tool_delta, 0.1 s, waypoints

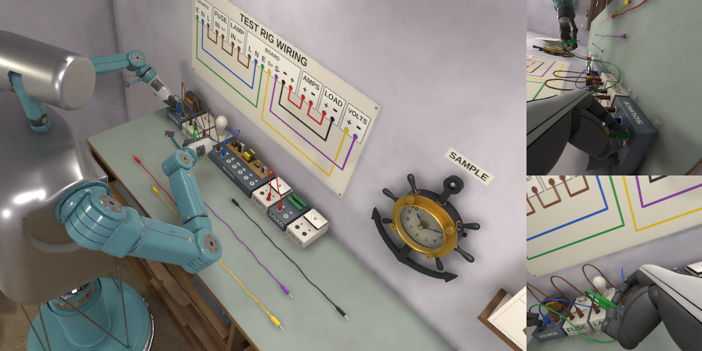R -105 988 1048, -32 50 81, 93 0 37, 1, tips 18 35 106, 19 57 108, 7 45 64. L -224 1071 1327, 42 85 33, -66 3 75, 0, tips 9 -36 123, 16 -56 125, 7 -45 63. Base. Camera 1136, 10 73 67, 99 -13 0

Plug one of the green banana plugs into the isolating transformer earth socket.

R500500500501499500499t500504498i500497498m500500501 L506505509499501500501t508481493i505522490m500500500 B501500500
